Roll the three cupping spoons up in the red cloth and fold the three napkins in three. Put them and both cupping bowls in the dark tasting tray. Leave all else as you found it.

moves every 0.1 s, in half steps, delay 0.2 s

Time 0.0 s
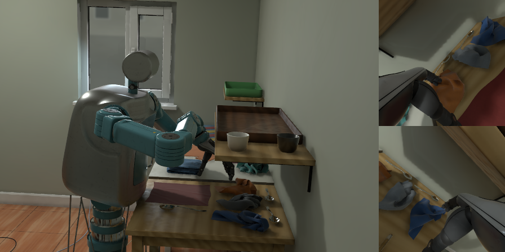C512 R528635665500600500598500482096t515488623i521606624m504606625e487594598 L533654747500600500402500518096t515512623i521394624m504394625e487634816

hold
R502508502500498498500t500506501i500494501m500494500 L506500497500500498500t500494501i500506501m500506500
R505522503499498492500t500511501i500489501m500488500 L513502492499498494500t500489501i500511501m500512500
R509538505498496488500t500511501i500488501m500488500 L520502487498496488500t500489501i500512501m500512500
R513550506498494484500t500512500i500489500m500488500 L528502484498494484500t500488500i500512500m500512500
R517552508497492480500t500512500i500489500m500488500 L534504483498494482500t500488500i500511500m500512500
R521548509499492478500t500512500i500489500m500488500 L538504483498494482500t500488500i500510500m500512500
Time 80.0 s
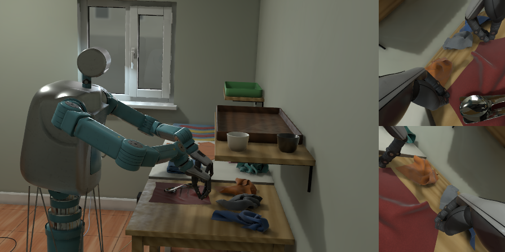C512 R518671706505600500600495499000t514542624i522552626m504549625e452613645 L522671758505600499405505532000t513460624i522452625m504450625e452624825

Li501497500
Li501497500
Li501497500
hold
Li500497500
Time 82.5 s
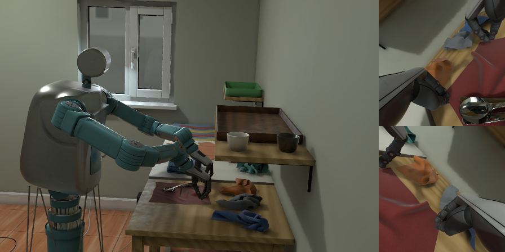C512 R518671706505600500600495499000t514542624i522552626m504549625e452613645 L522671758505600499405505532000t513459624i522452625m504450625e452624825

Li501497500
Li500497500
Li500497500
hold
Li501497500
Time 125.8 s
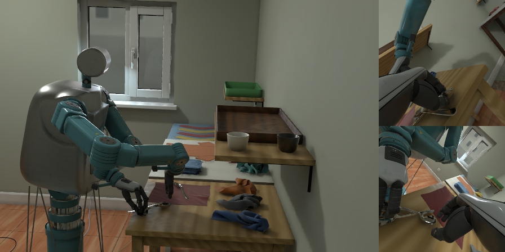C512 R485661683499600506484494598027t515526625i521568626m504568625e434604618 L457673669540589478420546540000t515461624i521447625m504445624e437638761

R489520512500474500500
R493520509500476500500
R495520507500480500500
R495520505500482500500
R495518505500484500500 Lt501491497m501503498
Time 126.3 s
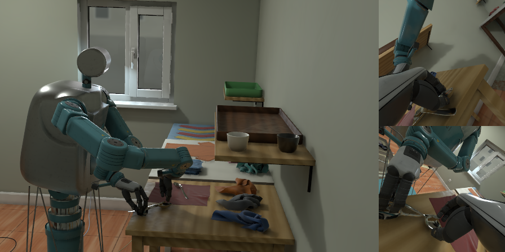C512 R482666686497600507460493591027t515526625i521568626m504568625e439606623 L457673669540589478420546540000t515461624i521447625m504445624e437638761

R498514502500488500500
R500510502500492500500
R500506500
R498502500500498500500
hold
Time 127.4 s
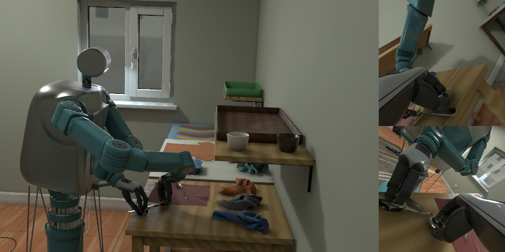C512 R481671687496600507450492586027t515526625i521568626m504568625e441609627 L457673669540589478420545540000t515461624i521447625m505445624e437638761

R500514498
R500514498
R500510498
R500504500
Li499507497m500502500
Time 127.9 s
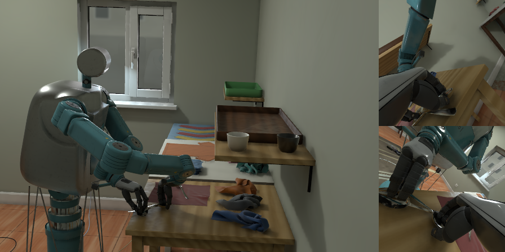C512 R481674687496600506450493586027t515526625i521568625m504568625e441611628 L457673669540589478420545540000t515461624i521447625m505445624e437638761

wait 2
R500500502t500506500i500496500m500495500
R499500504
R497500505t500506500i500495500m500495500
R497500505t500505500i500495500m500495500
R499502504t500500499i500495500m500495500
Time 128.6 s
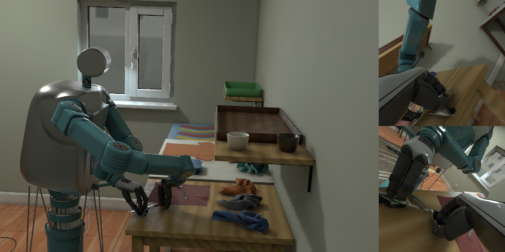C512 R481674687496600506450493586018t515530625i521564625m504564625e441611628 L457673669540589478420545540000t515461624i521448625m505446624e437638761

R499502504i500494500m500495500
R497502505i500494500m500495500
R497502505i500494500m500495500
Rt500501500i500493499m500495500
Rt500501500i500495499m500497500
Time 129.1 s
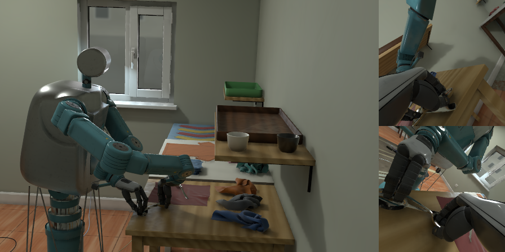C512 R480674689496600506450493586012t515529624i521557626m504556625e441611628 L457673669540589478420545540000t515462624i521448625m505446624e437638761

Rt501508499i500495498m500499499
Rt502516496i499492496m500497497
Rt502520494i499489495m500495497
hold
Rt501517494i500490496
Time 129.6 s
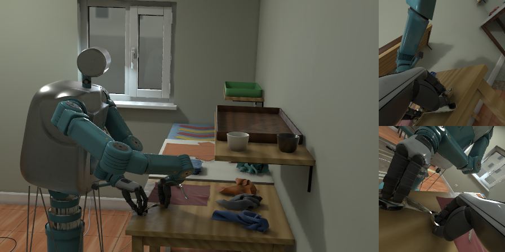C512 R480674689496600506450493586005t515531624i521551624m504552624e441611628 L457673669540589478420545540000t515462624i521448625m505446624e437638761

hold
hold
hold
hold
R500500500500500500500
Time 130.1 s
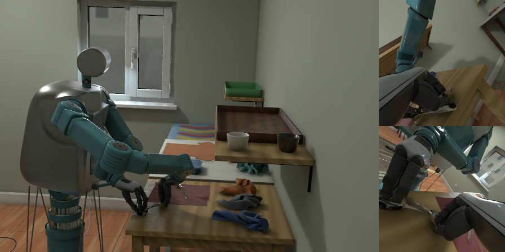C512 R480673689496600506450493586001t516533624i522548624m504550623e441611628 L457673669540589478420545540000t515462624i521447625m505446624e437638761

R502494500502500502500
R504486501505500503500
R509482505505502503500t501514496i498493497m501497499e509490505
R513480506505502503500t500511497m501496499
R515482508505504505500t500508498i498494498m500497499
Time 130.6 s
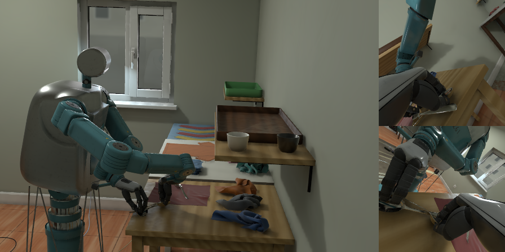C512 R481672689495600508450490586000t516536623i522548624m504550623e441611628 L457673669540589478420545540000t515462624i521447625m505446624e437638761

R517484508503504508500i499493497
R519486509503504508500t501509497i499492497m500496499
R520488511503504506500
R522490513503504506500
R524492513503504506500
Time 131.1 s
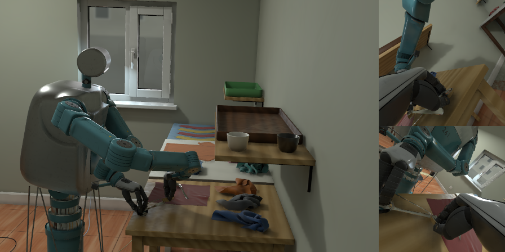C512 R485667692489599512454484587000t516535623i520548624m504549624e445609632 L457673669540589478420545540000t515462624i521448625m505446624e437638761

R524494513503504506500
R517498510503504506500
R513498508
R509500505
hold
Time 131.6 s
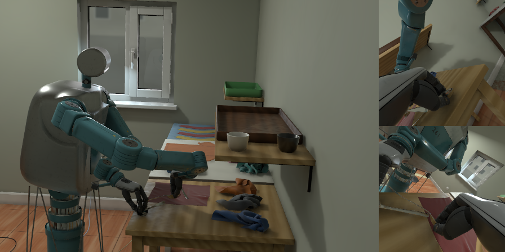C512 R490666695485598515458480588000t516535623i520548624m505549624e449610638 L457673669540589478420545540000t515462624i521448625m505446624e437638761

hold
hold
R508496503502502500500
R519492509502506502500
R528488514502508502500
R534486513502508502500 L500498500
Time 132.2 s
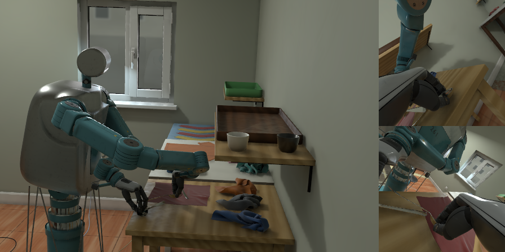C512 R492665696485598516459479589000t516535623i520548624m505549624e450610639 L457673669540589478420545540000t515462624i521448625m505446624e437638761

R538484509504510501500
R537484505504512501500 L500498500
R532486498502518500500 L500496500502500502500
R529488488502526500500 Le496504501
R525488476502528500500 L500494500502502502500
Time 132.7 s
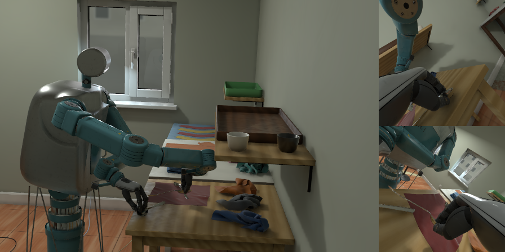C512 R501661698485597520468476592000t516535623i520548624m505549624e454609646 L457673669539589478420545540000t515462624i521448625m505446625e437638761

R520488469500528500500e485490464 L500496502504502501500
R519490463500528500500e482490460 L501494506504502501500e499504504
R517490459502528500500t500509498m500496498e478494459 L501494506505502503500i500506498e495510507
R514492458502528500500 L501494506e493510507
R514494458502528500500 L501492506502500502500e493508505
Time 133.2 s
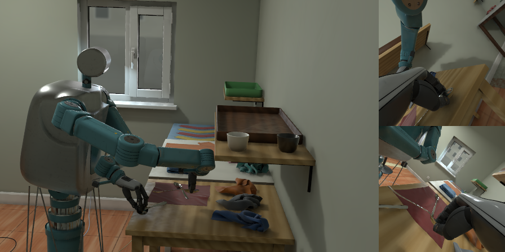C512 R507658691491597524492475597000t516535623i520548624m505549624e451607640 L457672670538590480420543543000t515461624i521448625m505445625e436638761

R512494458502528500500t500511497 L501492508504500501500e493508505
R510496458502528500500 L501494510505500503500e495508507
R510496456500528500500 L504494514503498504500e499506508
R512496454500528500500 L508492517503498504500
R512496454502528500500 L511490521505498503500
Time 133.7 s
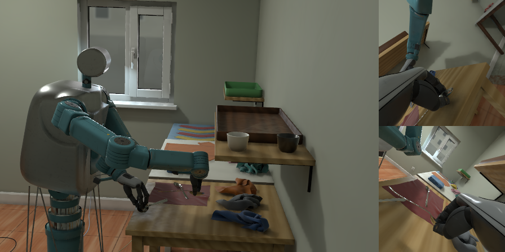C512 R511657681497596527514474595000t515535624i520548624m504549624e444607630 L458670671535592483419539544000t515461624i521448625m505445625e435641763

R510496454502528500500 L513490522
R506498457502528500500 L514492526502496502500
R505498461502528500500 L514494530505496503500
R504498467500524500500 L516492530503496504500
R500498472500520500500 L517494532502494502500
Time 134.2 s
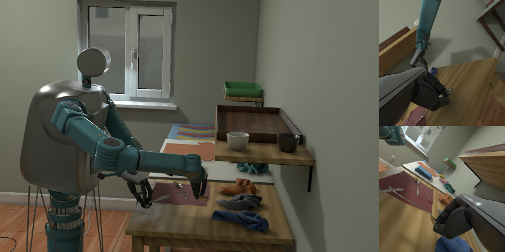C512 R514656668505596528540473587000t515535624i520548624m504549624e437606622 L461668678533593486417536543000t515461624i521448625m505445625e437641767

R497500478500516500500 L517496538500490500500e513502524
R495500480500512500500 L520496544500488500500e520496528
R498500482500510500500 L525496549500488500500e519496532
R498500482500510500500 L525496551498488498500e513500537
R496500484500510500500 L524498553498486498500e509504537
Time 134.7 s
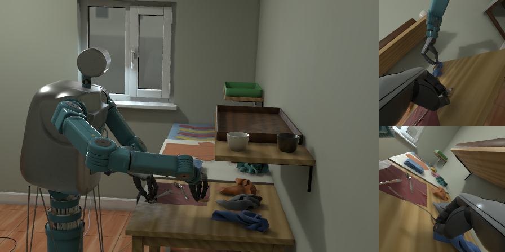C512 R514656662509596527553473580000t515535624i520548624m504549624e431605616 L465667687533594489414534538000t515461624i521448625m505445625e440641774

R494500487500510500500 L524498553500486498500
R494500487500512500500 L523500549500486498500
R492500489500512500500 L520500546498486498500e492514531
R488500489500516500500 L516502542497484494500
R485500492500518500500 L511506537497482492500t502491497m500503498
